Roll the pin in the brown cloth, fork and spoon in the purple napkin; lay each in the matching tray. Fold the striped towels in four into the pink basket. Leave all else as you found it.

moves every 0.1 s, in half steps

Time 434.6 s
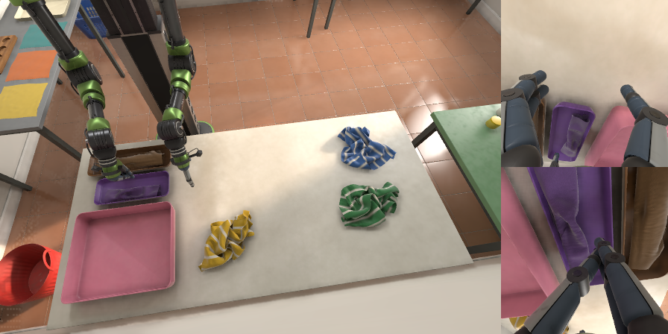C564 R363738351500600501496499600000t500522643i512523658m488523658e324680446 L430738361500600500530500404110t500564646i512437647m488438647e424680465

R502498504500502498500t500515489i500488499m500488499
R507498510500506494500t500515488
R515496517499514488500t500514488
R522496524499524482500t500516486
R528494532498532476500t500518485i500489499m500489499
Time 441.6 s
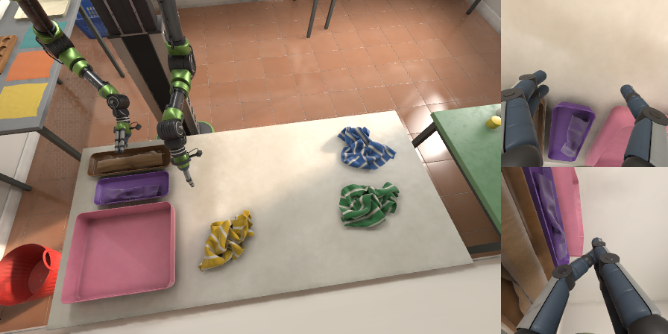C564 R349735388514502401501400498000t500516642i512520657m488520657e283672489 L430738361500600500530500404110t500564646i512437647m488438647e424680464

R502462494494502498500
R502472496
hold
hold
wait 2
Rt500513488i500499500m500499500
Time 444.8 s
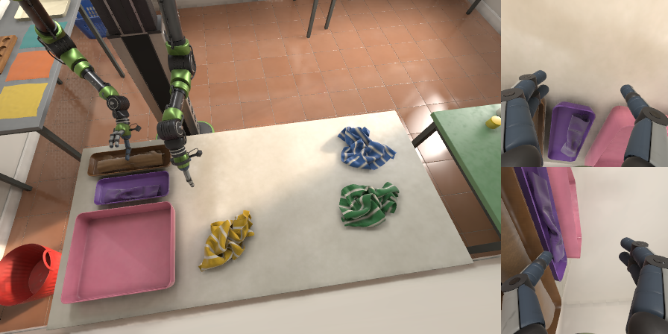C564 R350735386515500401500400500098t500444646i512559647m488559647e285673489 L430738361500600500530500404110t500564646i512437647m488438647e424680464

Rt500498499
Rt500495499
hold
hold
R500502502
R500504502
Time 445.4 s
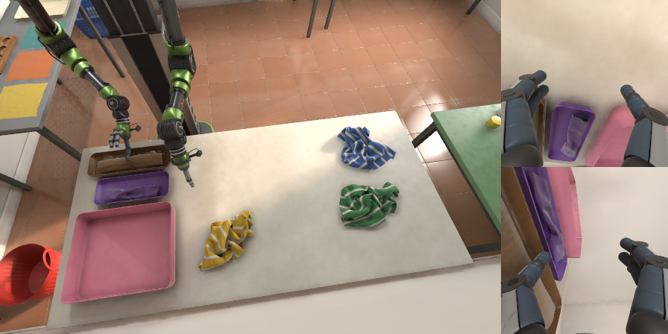C564 R349735386515500401500400500103t500440645i512559647m488559647e285673489 L430738361500600500530500404110t500564646i512437647m488438647e424680464

R500506502
R500508502
R500508502
R500508502
R500508502
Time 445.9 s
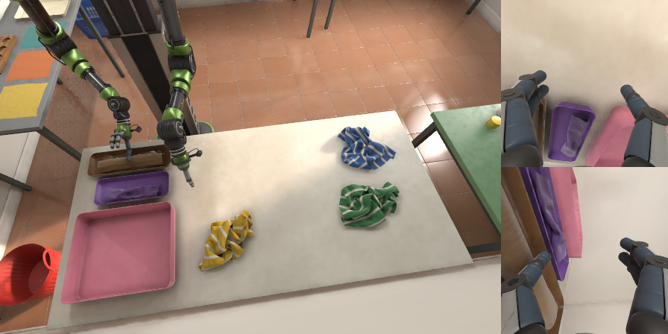C564 R349737386515500401500400500103t500440645i512559647m488559647e286673489 L430738361500600500530500404110t500564646i512437647m488438647e424680464

R500508502
R500506502
R500506502
R500508502
R502508502
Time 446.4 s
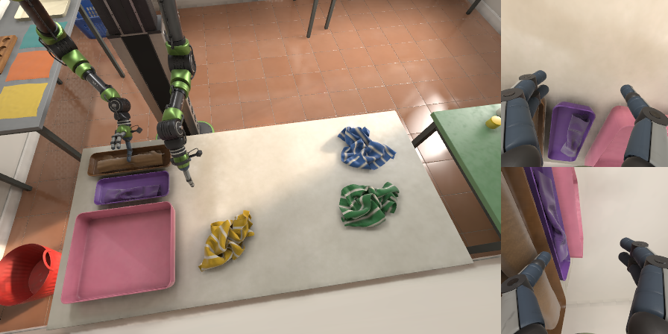C564 R349738386515500401500400500102t500440645i512559647m488559647e287674488 L430738361500600500530500404110t500564646i512437647m488438647e424680464

Rt500499500
R500498502
Rt500496500
hold
Rt500496500
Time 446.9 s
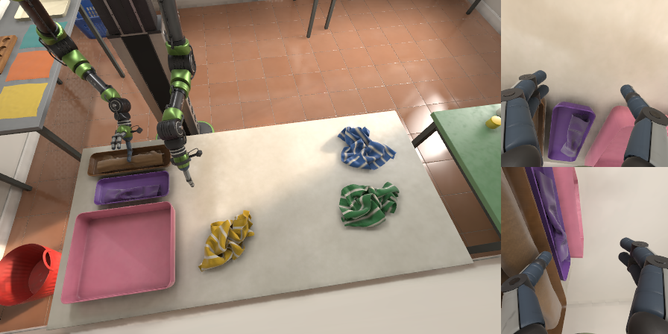C564 R350738386515500401500400500102t500441646i512559647m488559647e287674488 L430738361500600500530500404110t500564646i512437647m488438647e424680464

Rt500496499
hold
R500500500
R500500496
R501502490
R503502486
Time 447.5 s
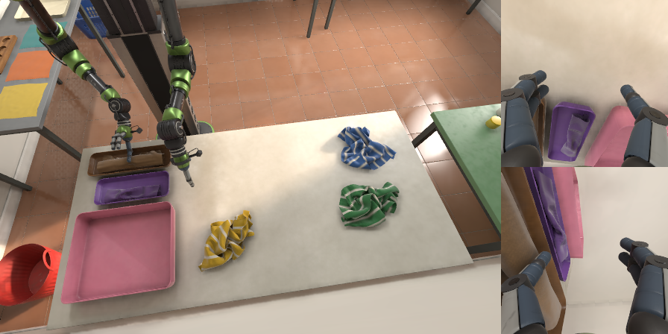C564 R350738385515500401500400500102t500440646i512559647m488559647e287674488 L430738361500600500530500404110t500564646i512437647m488438647e424680464

R503502484t500496499
R503502484
R501502484
R503502484
R501500484
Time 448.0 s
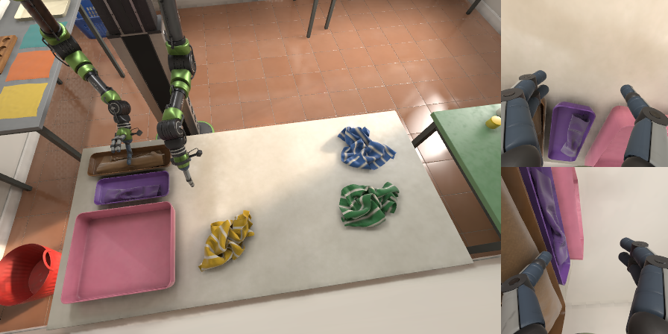C564 R350738382515500401500400500102t500441646i512559647m488559647e291675488 L430738361500600500530500404110t500564646i512437647m488438647e424680464

R501500482t500495498
R501502482
R503502484t500495498
R503502484
R503500484t500494499
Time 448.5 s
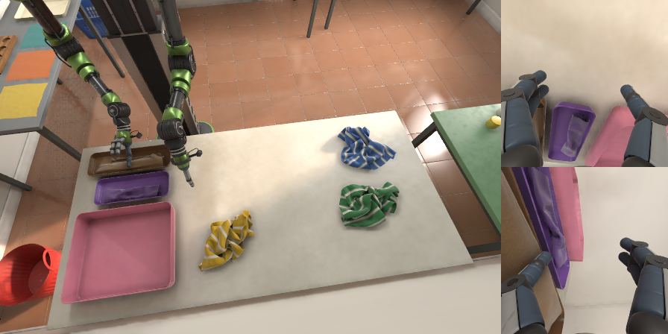C564 R351738378515500401500400500102t500441645i512559647m488559647e294676488 L430738361500600500530500404110t500564646i512437647m488438647e424680464

R501500482
R501502484t500494499
R501502484
R501502484t500494499
R503502482
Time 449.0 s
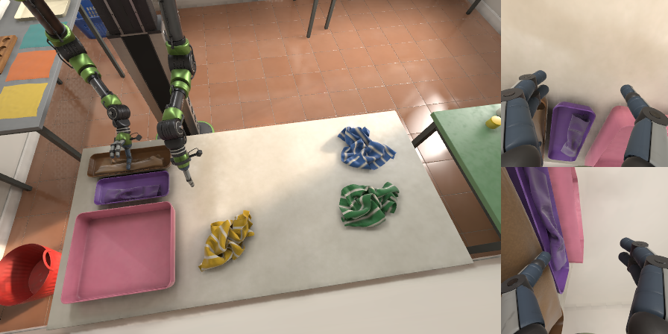C564 R351738375515500401500400500103t500440645i512559647m488559647e296677487 L430738361500600500530500404110t500564646i512437647m488438647e424680464

R503502482
R503502482
R501500482t500494499
R501500482
R501502482
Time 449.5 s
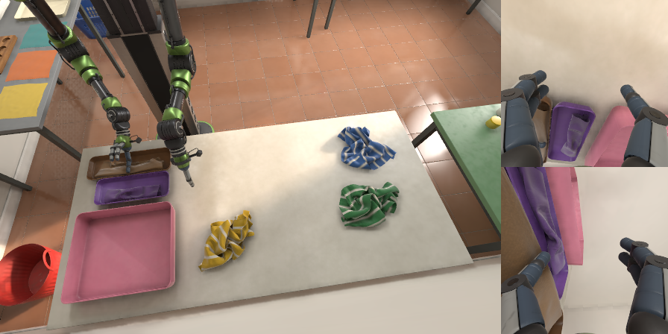C564 R352738371515500401500400500104t500439645i512559647m488559647e299677486 L430738361500600500530500404110t500564646i512437647m488438647e424680464

R501502482
R501502482
R501502484t500495499
hold
hold
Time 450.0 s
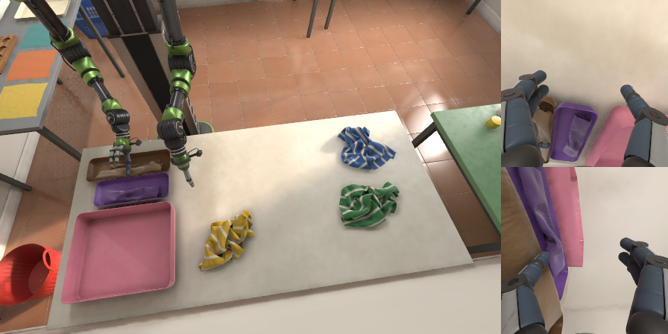C564 R352738368515500401500400499103t500439646i512559647m488559647e301678484 L430738361500600500530500404110t500564646i512437647m488438647e424680464

hold
Rt500495499 L495502512t500499500
L490508525500502500500t500497500i500501500m500501500
L483516543500504500500t500492502i500505501m500505501
L476522558500504500500t500499500i500499500m500499500
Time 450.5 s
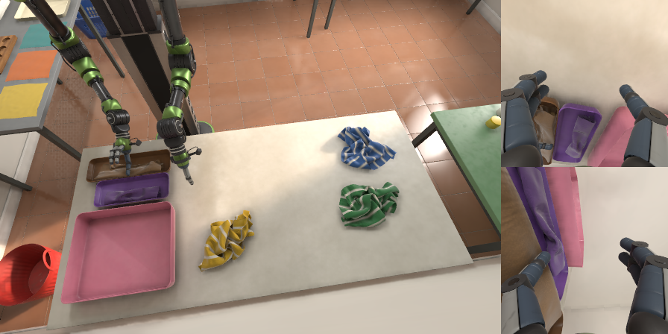C564 R352738368515501401500400499103t500439646i512559647m488559647e301678484 L428739365500600500529500404106t500562646i512438647m488439647e424681468

Rt500495499 L471524570500506500500t500496500i500503500m500503500
R500500498 L468528577500506500500t500500499i500501499m500501499
L470528576500506500500i500501500m500500499
Rt500496499 L471526572500506502500t500493500i500505500m500505500
L476522560t500499500i500501500m500501500
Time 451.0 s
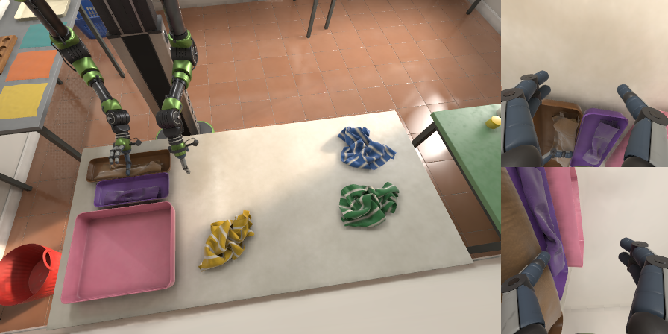C564 R352738368515501401500400499103t500439646i512559647m488559647e301678484 L423744378501600500525500403101t500559646i512440647m488441647e425682483

L481516544500504500500t500495500i500504500m500505500
L490510525500502500500t500504500i500499500m500499500
hold
hold
hold
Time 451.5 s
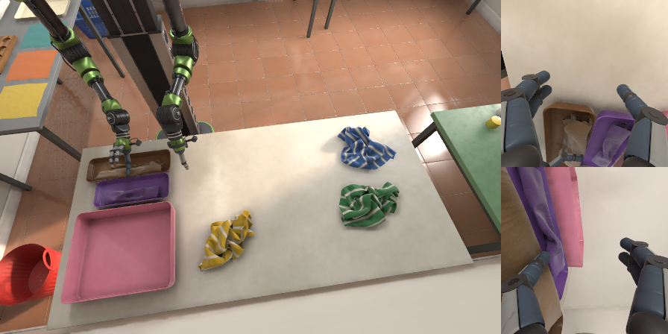C564 R352738368515501401500400499103t500439646i512559647m488559647e301678484 L420747386500600500523500403100t500559646i512442647m488443647e425681488

Li500500499
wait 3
Rt500497499
hold
hold
R498482502t500501500i500499500m500499500 Lt500499500i500502501m500501500
R498462504498502500500t500506501i500496501m500496501 Lt500496500i500505501m500503500
R498444506t500512502i500492501m500492501 L498498500t500499500i500502501m500501500
R501442508498500500500t500511501i500492501m500492501 L498496502t500495500i500505500m500504500
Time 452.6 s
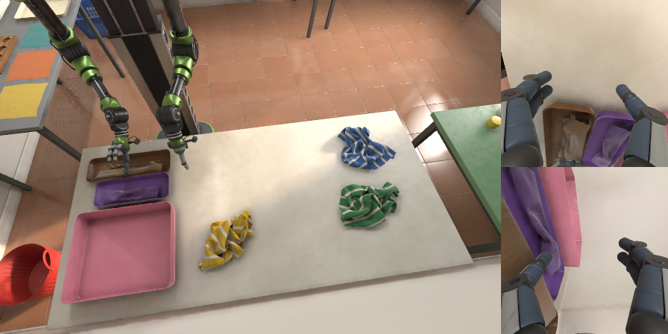C564 R352734368514500401500400500095t500444646i512556647m488556647e299678486 L420747385500600500523500403095t500557646i512445647m488444647e425681488

R504456506498496504500t500500499i500501499m500501499 L496494504500502500500t500500499i500499500m500499500
R508474503499492510500t500494499i500503499m500503499 Lt500501500
R514488499499488516500 L496496504t500501500m500499500
R520492497500484522500t500497499 L496496504t500499500
R524496496498480526500t500499500 L496496504t500494500i500503500m500503500
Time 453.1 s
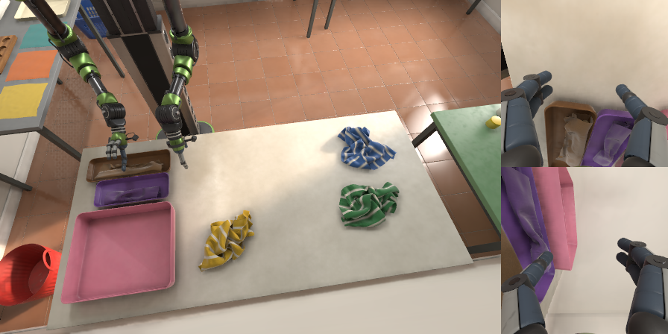C564 R354728368520501402508400500096t500443646i512556647m488556647e298677488 L419746386500600500522500403095t500557646i512445647m488444647e425681488

R526496496496478528500 L496496504t500498500i500502500m500502500
R526498498496478528500t500501500i500499500m500499500 L494494504500502500500t500496500i500503500m500503500
R526498498496478528500t500500499i500501500m500501500 Lt500501500i500501500m500501500
R524498500496480526500t500504500i500497500m500497500 L496494502
R522498502496480526500t500501500i500498500m500498500 L496496502t500501500i500499500m500499500
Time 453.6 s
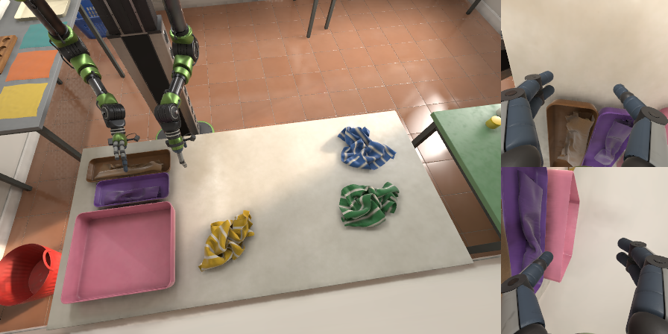C564 R360727367533504406526404505096t500443645i512556647m488556647e299677486 L418745386500600500522500402089t500553646i512447647m488447647e426681489

R520500503498480524500t500505501i500497500m500497500 L496496504t500496500i500502500m500502500
R518500503498480524500t500501500i500499500m500499500 L496496504t500499500
R518502503498480524500 L496496504500502500500t500496500m500503500
R518502505500480524500 L496494504t500501500
R518502505500480524500i500499500m500499500 L496494504t500497500
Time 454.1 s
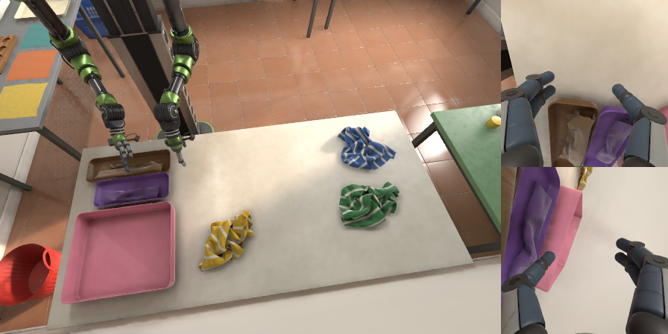C564 R364728368546510412542410512090t500446646i512554647m488554647e300678486 L418744387500600500521500402086t500551646i512448647m488448647e426681489

R518502503500480524500i500501500m500501500 L496496504t500501500i500501500
R518504503498480526500t500504500i500497500m500497500 L496496504t500497500m500501500
R518504503498480526500t500502500i500498500m500498500 L496496502498502500500t500500499i500502500m500502500
R517506507498478526500t500505500i500497500m500497500 L496494502t500497500
R515506507500478524500t500501500 L496494502t500500499
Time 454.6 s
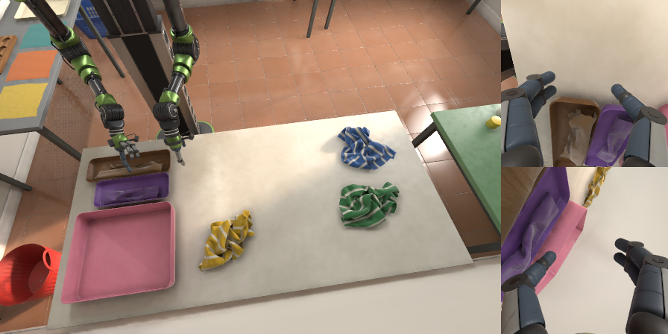C564 R369729368556520420557420521086t500449645i512552647m488552647e301678485 L417744387500600500520500402082t500549645i512450647m488450647e426681490

R515506509500478526500t500499500 L496494504t500497500m500502500
R515506509500476526500t500499500 L496496504t500500501i500502500
R515508509500476526500i500499500m500499500 L494496504t500500501
R511508509500476528500i500500499m500500499 L494496504500502500500i500503499
R511508509500478530500t500504500i500497500m500497500 L496494504t500496500i500501500m500502500
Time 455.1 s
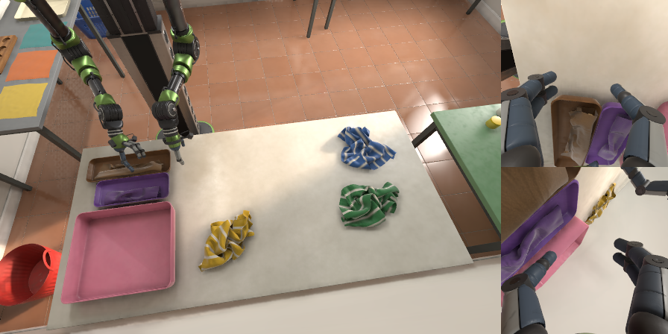C564 R372731370564532430567432531085t500449645i512551647m488551647e302678484 L416743388500600500520500402080t500549646i512452647m488452647e426681490

R509508511498476530500t500502500 L496494504t500499500i500502500
R509508511500476530500t500505500i500496500m500496500 Lt500496500i500503500m500503500
R507510514500474530500t500501500i500499500m500499500 L496496502t500500499i500502500m500502500
R507510514500474530500i500499500m500499500 L496496502500502500500t500497500i500502500m500502500
R505512514500472528500i500499500m500499500 L496494502t500500499m500500499
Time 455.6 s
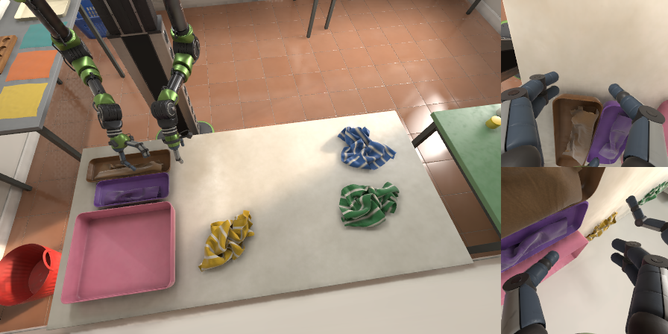C564 R374734372567546442573448544078t500452645i512548646m488548646e303679482 L415742388500600500519500402074t500546646i512455647m488454647e426681490

R503510514500472526500 L496494504m500501500
R499510514500470526500t500501500 L496494504t500499500
R497508514500470528500t500505500i500497500m500497500 L496496504t500500501i500501500m500501500
R495510514500470530500t500502500i500498500m500498500 L496496504t500499500i500500499
R495510514500470530500t500504500i500496500m500496500 L496496504500502500500t500496500i500503500m500503500
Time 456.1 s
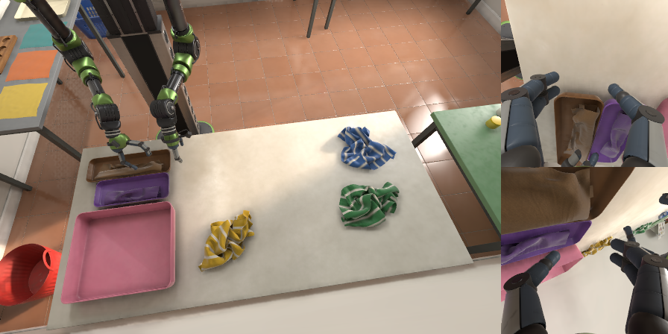C564 R374736375567560457571463560073t500455645i512545646m488545646e304679482 L414741388500600500518500402072t500545646i512456647m488456647e426681491

R493510515500470530500t500501500i500499500m500499500 L496496504t500499500i500502500m500502500
R493508515500470530500t500499500i500499500m500499500 L496496504t500496500i500504500m500504500
R491508515500470532500t500501500i500499500m500499500 L496494504t500499500i500501500m500501500
R489506515500468532500t500501500 L496494504t500500499i500501500m500501500
R487506515500468530500t500501500 L494494504t500501500i500501500m500501500
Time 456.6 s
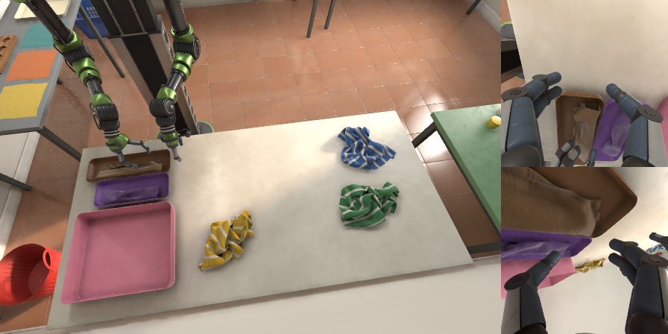C564 R372739379560575472563478575071t500456645i512544646m488544646e305680480 L414740389500600500517500401066t500542645i512458646m488458647e426681491

R485506513500468530500t500504500i500496500m500496500 L494496504500502500500
R483506513500468530500t500502500i500498500m500498500 L496496504t500499500
R481502511500466532500t500504500i500497500m500497500 L496496504t500495500i500503500m500503500
R479500512500466532500t500501500i500499500m500499500 L496494504t500498500i500502500m500502500
R477498510498464530500 Lt500496500i500503500m500503500
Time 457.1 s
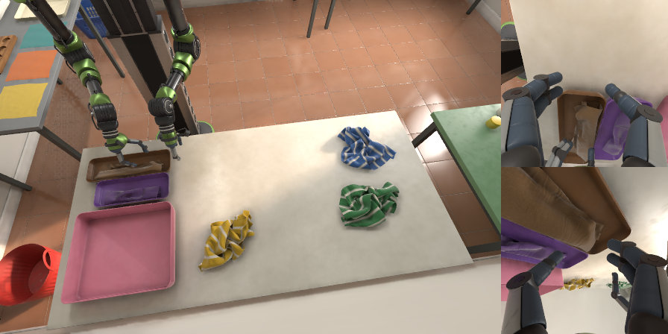C564 R369740381548586484548489587065t500459646i512541646m488541646e306680479 L413740389500600500516500401063t500540645i512460646m488460647e427681491

R475498510500464530500t500501500 L496494504500502500500t500499500i500501500m500501500
R475498508500464530500i500498500m500498500 Lt500501500
R475498508500464532500i500499500m500499500 L496496504t500499500
R472498506498464532500t500504500i500497500m500497500 L496496504t500500501i500501500m500501500
R474496502498464530500t500502500i500497500m500497500 L496494504t500499500
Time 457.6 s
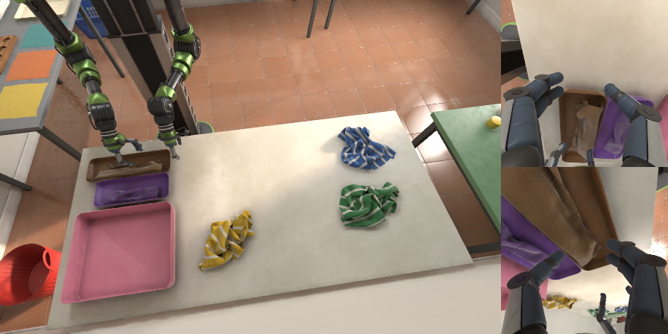C564 R362740383528596495523499597062t500461646i512540646m488540646e307680477 L412739390500600500515500401060t500539645i512461646m488461647e427681492

R472494500498464530500t500504500i500497500m500497500 L496494504t500496500i500503500m500503500
R472490498498462528500t500501500 L496494504500502500500t500499500i500502500m500502500
R472488498498464528500 L496496502t500496500i500503500m500503500
R472488498500466526500 L496496502t500501500i500501500m500501500
R476490498500472524500i500499500m500499500 L496496502
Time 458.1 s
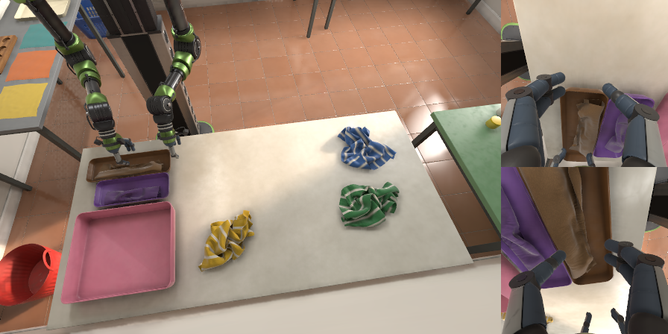C564 R356739382508600499496502600057t500463646i512537646m488537646e308681476 L411738390500600500515500401055t500536646i512464647m488464647e427681492

R482492499499478518500 L496496504
R490494501
hold
R498498502
hold
hold
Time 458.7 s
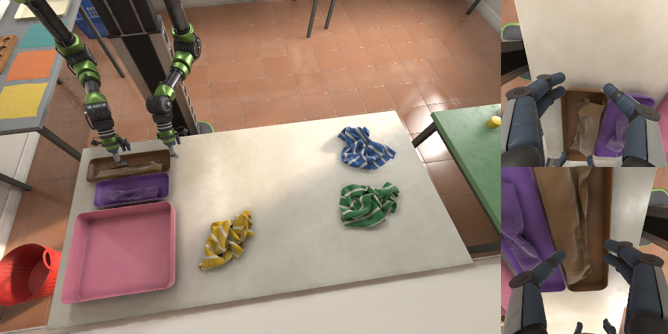C564 R353738382500600499486501599056t500463646i512537647m488537647e309681475 L411738390500600500515500401056t500537646i512464647m488464647e427681492

hold
hold
L500498502
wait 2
B500496500
B500485499
B500470498
B500456497
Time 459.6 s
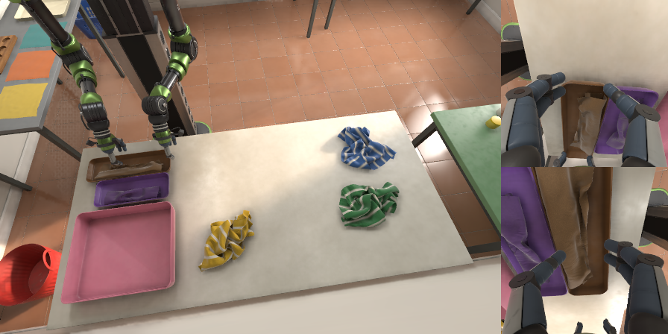C564 R346738381499600499487501599056t500463646i512537647m488537647e303681475 L404738389499600500514500401056t500537646i512464647m488464647e421681491

B500448496
B499447496
L498498502 B499453497
B500465498
B500480498
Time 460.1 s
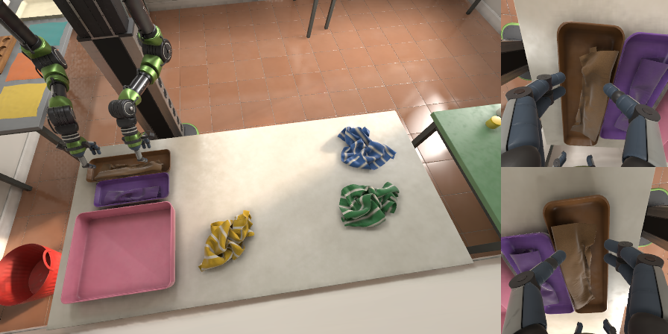C564 R318738378501600499488501599056t500463646i512537647m488537647e277681472 L375737385501600500513500401056t500537646i512464647m488464647e396681487

hold
hold
hold
hold
hold
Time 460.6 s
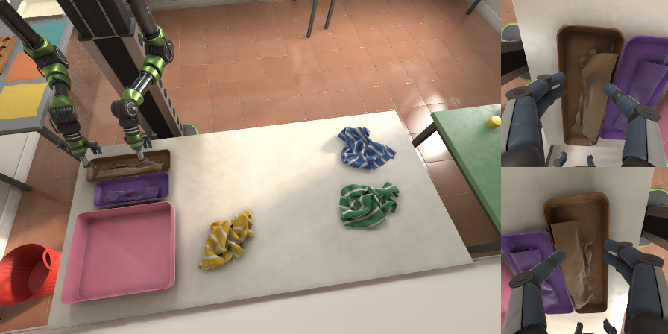C564 R320738378500600499488501599056t500463646i512537647m488537647e276681472 L378738385500600500513500401056t500537646i512464647m488464647e395681487

hold
hold
hold
hold
hold
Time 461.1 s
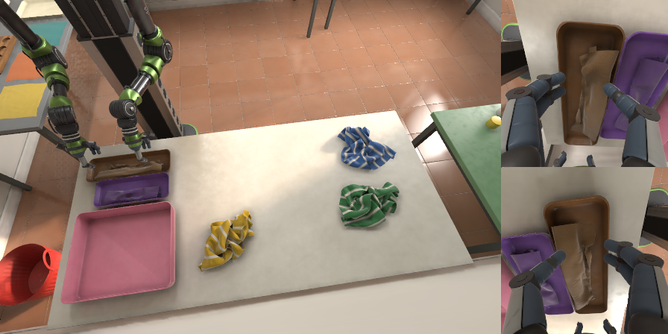C564 R319738378500600499488501599056t500463646i512537647m488537647e276681472 L377737385500600500513500401056t500537646i512464647m488464647e394681486

hold
hold
hold
hold
R504502502t500502500i500498500m500498500 L500502502t500497500i500502500m500502500
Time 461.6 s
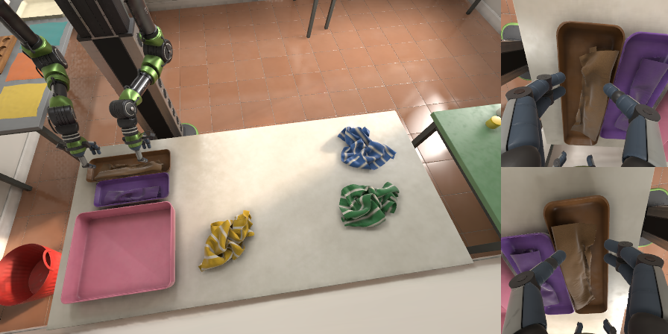C564 R319738378500600499488501599056t500463646i512537647m488537647e276681472 L377737385500600500513500401056t500537646i512464647m488464647e394681487

R510506503t500503500 L500506502m500503500
R518512504500498500500t500509498i500493499m500493499 L500514504t500497500i500503500
R524520504t500507500i500493500m500493500 L500520504500498500500t500491500i500509500m500509500
R526526504500498500500i500490500m500490500 L500528504t500495500i500510500m500505500
R524532504502498500500t500504501 L500534502t500492500i500508500m500508500
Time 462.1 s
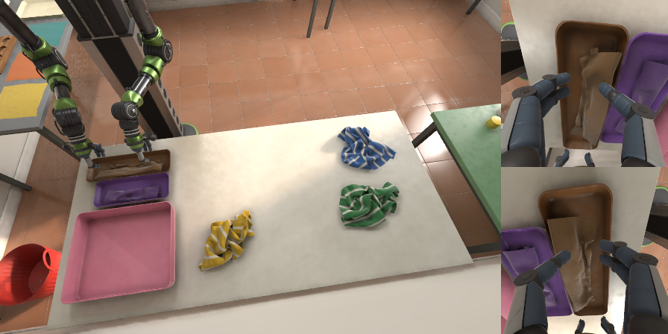C564 R323742378500600499487501599040t500471645i512528646m488528646e276681470 L377742385500600500514500401041t500530646i512473647m488471647e394681487

R522536504t500504500 L500538502t500495500i500505500m500505500
R518540504500498500500t500505500i500495500m500495500 L500540502t500495500i500505500m500505500
R512542503t500505500i500496500m500496500 L500542504t500495500i500505500m500505500
R508544503t500503500i500498500m500498500 L500544504t500497499i500502499m500502499
R504546504t500509497i500494498m500494498 L500548504t500492498i500505499m500506499
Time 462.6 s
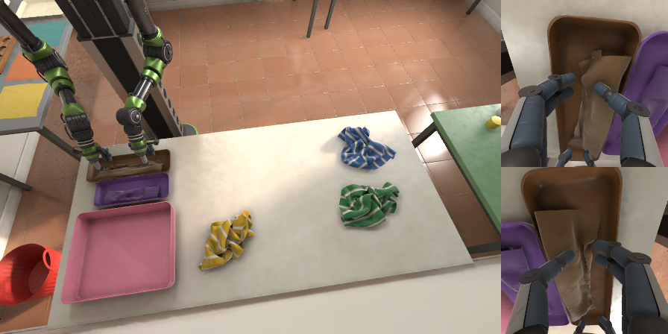C564 R326750378500600500486500599028t500477645i512522646m488522646e277681468 L377750385500600500514500401028t500523645i512478646m488477647e394681486

R502548502t500503500i500498500m500498500 L500548502t500498500i500501500m500502500
R500542502t500507498i500494499m500494499 L500542502t500494498i500505499m500505499
R500532502t500499501i500501501m500501501 L500532502t500502501i500499501m500499501
R500520502t500497501 L500518502m500500501
R500508502500500500500 Lm500499501
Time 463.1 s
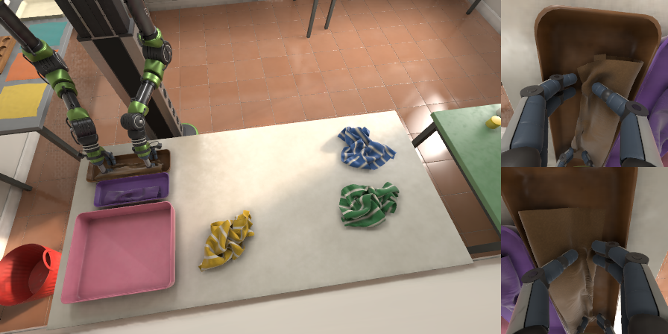C564 R326758378500600500486500599020t500481645i512519646m488519646e278681466 L377758386500600500514500401023t500520645i512481646m488480647e394681484

hold
hold
hold
R498502502 L500502500
R498504502 Lt500502501
L500502502
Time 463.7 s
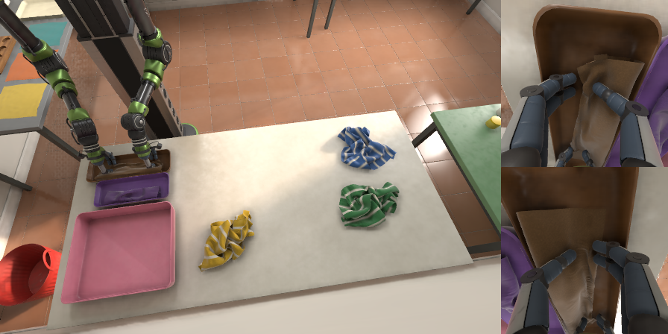C564 R326759378500600500486500599024t500479645i512520646m488520646e278681466 L377758385500600500514500401024t500521645i512480647m488480647e394681484

R500504502 L498502502
R500506500t500499500
R500504500t500500501 L500504502t500501500i500501500m500501500
Ri500499500m500499500 Lt500501500
Rt500502500m500498500 L500502500t500499500
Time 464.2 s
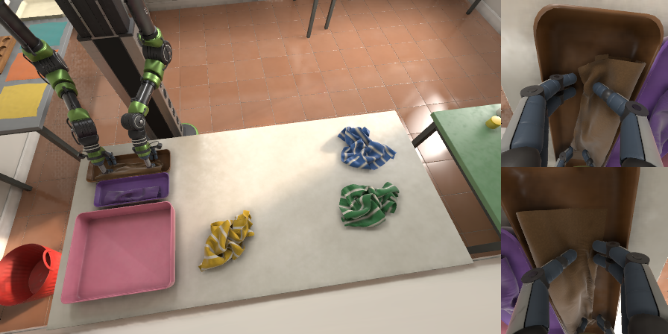C564 R326759378500600499486501599023t500480646i512520646m488520646e278681466 L377759386500600500514500401024t500521645i512480647m488480647e394681484

R500504500502500500500t500506498i500495499m500495499 L500502500t500496499i500503499m500503499
Rt500510496i500492498m500492498 Lt500499500i500501500m500501500
Rt500509497i500492498m500492498 L500504500502500502500t500497499i500503499m500504499
R500502502502500500500t500508497i500493498m500493498 Lt500495498i500505498m500505498
Rt500504499i500496499m500496499 Lt500491497i500508498m500508498
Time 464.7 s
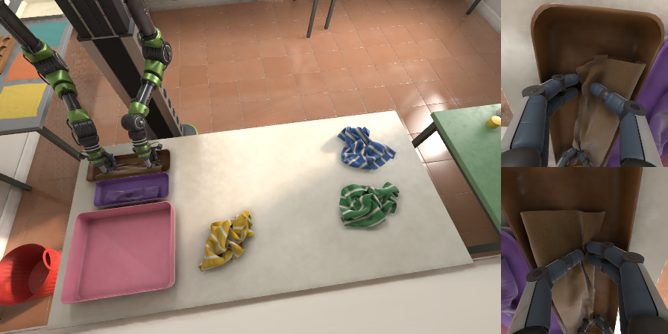C564 R326760378500600501486499599003t500491642i512511644m488511644e279681465 L377759385499600501514501401014t500516644i512484645m488485645e394681484

R500502502502500502500t500501500i500498500m500498500 L500502502502500500500t500493498m500506498
Rt500499501i500500501m500500501 Lt500491497i500507498m500507498
R500504502t500498501i500501501m500501501 L498500502502500500500t500504502i500498501m500498501
R498504502502500500500t500498501i500501501 L498502502t500500501i500500501m500501501
Rt500500501i500500501m500500501 L498504502502500500500t500497500i500503500m500503500
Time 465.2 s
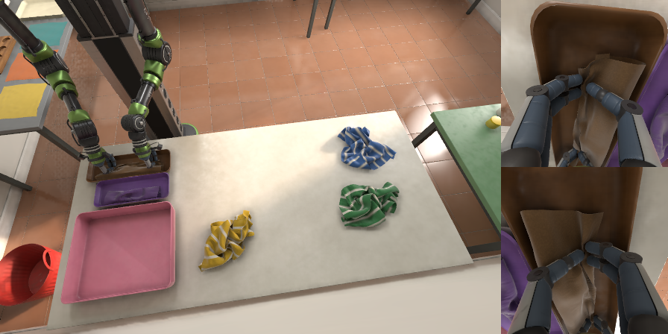C564 R326760378500600502486498599002t500491642i512510644m488510644e279681465 L377759385500600502514502401005t500511643i512488645m488489645e393681483

R498504502502500500500t500501500i500499500m500499500 L500504502t500494498m500505499
Rt500503500i500498500m500498500 L500506502502500500500t500494498i500506498m500506498
R498506502502500500500t500505498i500496499m500496499 L500504502502500500500t500498499i500503499m500503499
Rt500505498i500496499m500496499 L500502502504500500500t500500501m500502500
R498504502504500502500t500505498i500496499m500496499 Li500501500m500501500
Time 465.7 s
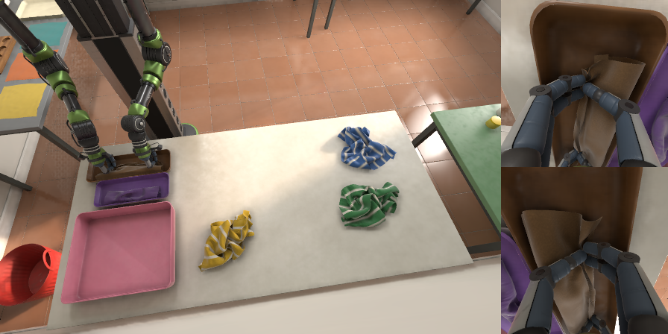C564 R326760378500600503486497599000t500494641i512507643m488507644e279681464 L377760385500600503514503401000t500506642i512493644m488493644e393681482

L500504502504500502500t500499500i500502500m500502500
R500502502504500502500i500497499m500496499 Lt500497499i500503499m500504499
R500504502504500500500t500505498i500496499 L500504502504500502500t500496499i500504499m500505499
R500504502504500500500t500506498i500495499m500495499 Lt500495498i500505498m500505498
R498504502504500500500 L500504502504498500500t500494498i500506498m500506498
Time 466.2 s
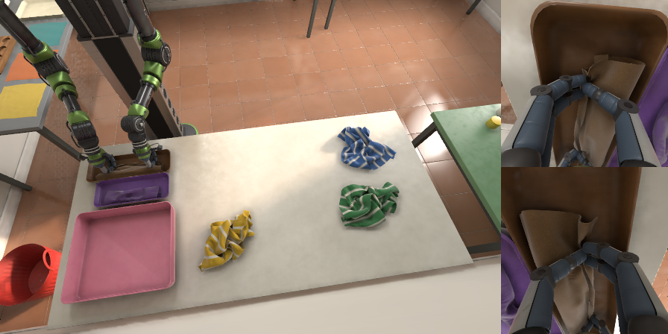C564 R326760378499600506486494599000t500495642i512506644m488506644e280682463 L377760385499600505514505401000t500506642i512494644m488494645e393681482

R498504500504500502500t500507497m500494498 L500504502506498499500t500493497i500507498m500507497
R498504500504500502500i500495498
R498506502506500501500 L502504502506500501500t500493497
R498504502 L502504502506500501500m500507497
hold
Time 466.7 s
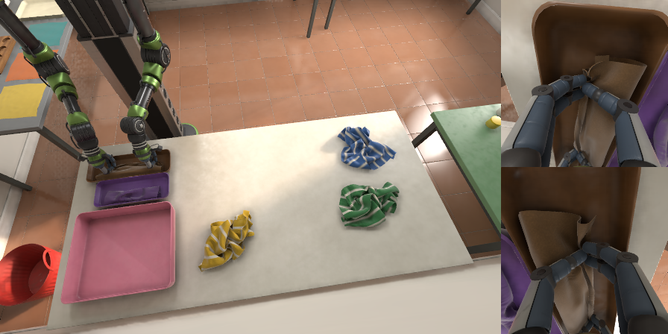C564 R326760378499600509486491599000t500495642i512506644m488506644e281682462 L377760385499600508514508401000t500505642i512494645m488494645e393682480

L500504502
R498506502502500500500
Lt500493497
hold
hold
R498502504 L500500502
